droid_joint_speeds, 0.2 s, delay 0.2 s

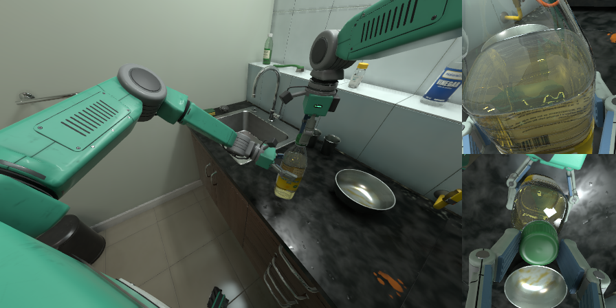R joints 133 -15 28 64 -12 -68 117, 571 -5 277, 0 0 -100, 99 12 0, 36. L joints 99 19 44 84 52 -37 -140, 571 -10 139, 9 -96 -26, -100 -9 0, 77. Torso joints 375. Base. Camera 122 37 538, 70 31 -65, 41 -91 0

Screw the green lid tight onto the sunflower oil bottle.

[0.00, 0.00, 0.00, 0.00, 0.00, 0.00, 0.00, 0.78, 0.00, 0.01, 0.00, 0.01, 0.00, -0.01, 0.00, 0.00, 0.000, 0.000, 0.000, 0.00]
